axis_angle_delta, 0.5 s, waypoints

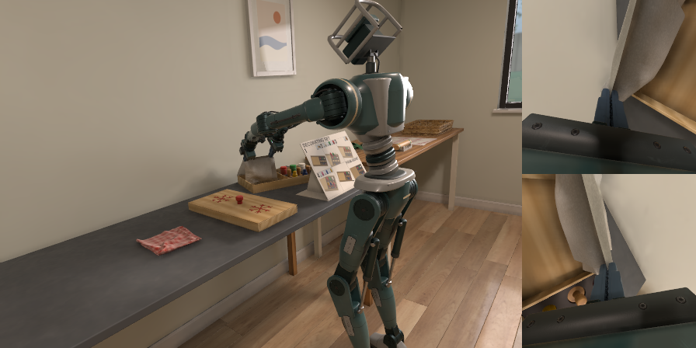R 694 -82 959, 59 -15 -79, 75 -27 61, 2. L 747 66 959, 69 -33 -65, -61 21 -76, 2. Base. Camera -665 1259 1336, 71 -66 -25, -69 -72 -8

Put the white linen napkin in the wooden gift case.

right position: -6.5 2.2 -6.4; rotation: 0.33 0.94 -0.02 21.3; gripper: 0.0
left position: -6.7 2.5 -6.5; rotation: 0.34 0.94 0.02 19.3; gripper: 0.0
base: 0.0 0.0 0.0
